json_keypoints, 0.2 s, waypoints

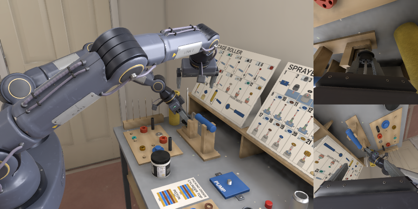R 676 10 1127, 20 54 -82, -94 35 0, 110. L 745 200 886, 55 -21 -81, 35 94 0, 36. Base. Camera 245 -736 1424, 32 86 -40, 93 -36 -3
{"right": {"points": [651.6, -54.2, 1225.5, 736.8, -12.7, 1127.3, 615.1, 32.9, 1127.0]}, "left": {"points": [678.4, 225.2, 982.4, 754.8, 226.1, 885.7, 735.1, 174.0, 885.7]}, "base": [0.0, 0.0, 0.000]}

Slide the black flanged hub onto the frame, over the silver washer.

{"right": {"points": [651.8, -54.0, 1226.1, 736.9, -13.1, 1127.6, 615.3, 32.9, 1127.4]}, "left": {"points": [679.4, 224.6, 974.1, 753.5, 222.2, 876.8, 736.6, 177.4, 876.8]}, "base": [0.2, -0.3, 0.000]}
